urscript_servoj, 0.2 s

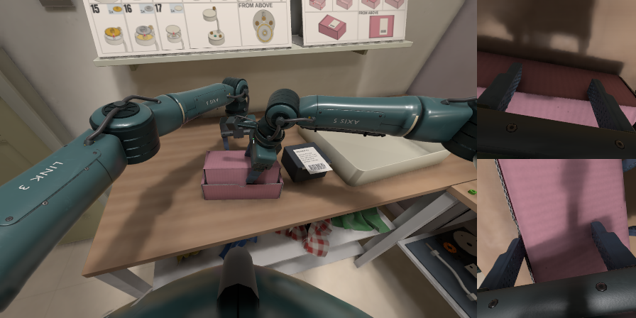R joints 94 30 -96 104 -95 68 -17, 472 -33 107, 20 26 -95, 98 2 21, 79. L joints 89 -5 -98 33 -78 84 39, 590 -8 67, -6 -8 -99, 2 -100 8, 79. Torso joints 295. Base. Head 0 43. Camera 112 0 468, 73 0 -68, 0 -100 0
servoj([1.6350, 0.5282, -1.6702, 1.8178, -1.6601, 1.1830, -0.2992]) # right
rq_move(71) # right
servoj([1.5468, -0.0932, -1.7088, 0.5833, -1.3654, 1.4724, 0.6800]) # left
rq_move(72) # left
set_torso([0.295])
set_base([0.000, 0.000, 0.0000])
set_head([-0.0017, 0.7499])

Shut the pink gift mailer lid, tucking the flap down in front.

servoj([1.6567, 0.5342, -1.6886, 1.8398, -1.6305, 1.1779, -0.2851]) # right
rq_move(51) # right
servoj([1.5490, -0.0919, -1.7074, 0.5861, -1.3630, 1.4774, 0.6785]) # left
set_torso([0.294])
set_base([0.000, 0.000, 0.0001])
